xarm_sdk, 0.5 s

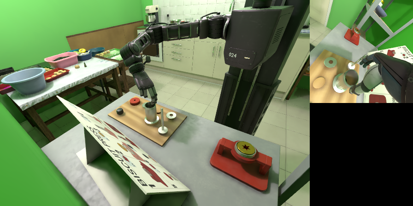R 510 -166 990, 0 1 -100, 10 100 1, 64, tips 13 1 105, 20 78 105, 5 78 105, -9 34 56, -18 32 50. Base. Camera 789 268 1327, -47 -66 -58, -78 62 -7
arm.set_servo_cartesian([509.5, -165.6, 990.0, 179.7, 0.1, 174.5])
arm.set_gripper_position(675)
arm.move_thumb(12.8, 1.0, 104.7)
arm.move_index(20.1, 77.6, 105.5)
arm.move_middle(5.0, 77.6, 105.5)
arm.move_ring(-8.7, 33.6, 55.6)
arm.move_little(-18.1, 32.4, 50.3)
base.move(0.0, 0.0, 0.0)

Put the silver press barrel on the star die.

arm.set_servo_cartesian([508.2, -165.3, 967.5, 179.8, -0.1, 174.6])
arm.set_gripper_position(672)
arm.move_thumb(12.8, 0.9, 104.7)
arm.move_index(20.1, 77.7, 105.5)
arm.move_middle(5.0, 78.1, 105.4)
arm.move_ring(-8.8, 33.6, 55.4)
arm.move_little(-17.7, 32.9, 49.9)
base.move(0.0, -0.1, 0.0)
